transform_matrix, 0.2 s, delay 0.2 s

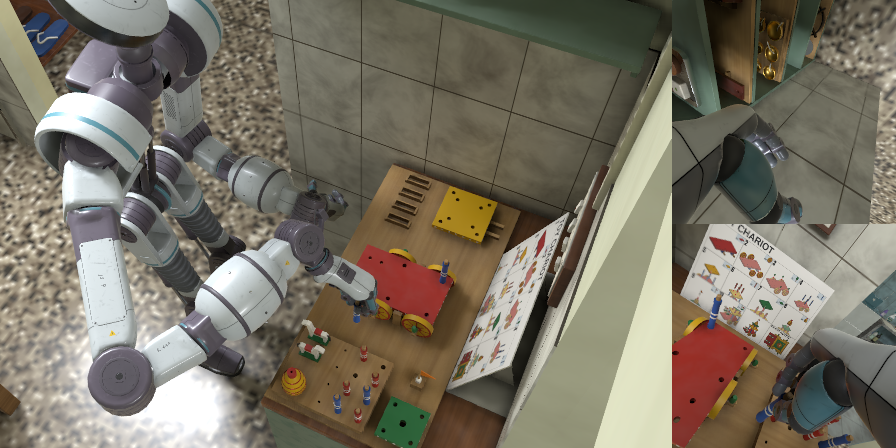R 592 -216 1045, 1 0 -100, 99 -14 1, 5, tips 22 47 153, 34 72 154, 8 72 154. L 332 275 711, -44 83 -34, -71 -9 70, 56, tips 22 -19 153, 30 -96 155, 6 -96 154. Base. Camera 834 -949 2585, -19 50 -84, 95 31 -3
right matrix: 0.143 0.990 0.009 0.592 0.990 -0.143 -0.004 -0.216 -0.002 0.010 -1.000 1.045; gripper: 0.005; thumb: 0.022 0.047 0.153; index: 0.034 0.072 0.154; middle: 0.008 0.072 0.154
left matrix: -0.548 -0.712 -0.439 0.332 -0.550 -0.089 0.831 0.275 -0.631 0.696 -0.343 0.711; gripper: 0.056; thumb: 0.022 -0.019 0.153; index: 0.030 -0.096 0.155; middle: 0.006 -0.096 0.154
base: 0.000 0.000 0.000

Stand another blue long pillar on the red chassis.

right matrix: 0.143 0.990 0.016 0.615 0.990 -0.143 -0.008 -0.097 -0.006 0.017 -1.000 1.046; gripper: 0.000; thumb: 0.023 0.061 0.148; index: 0.032 0.065 0.152; middle: 0.008 0.067 0.151
left matrix: -0.548 -0.712 -0.439 0.332 -0.550 -0.089 0.830 0.275 -0.630 0.696 -0.343 0.711; thumb: 0.022 -0.020 0.153
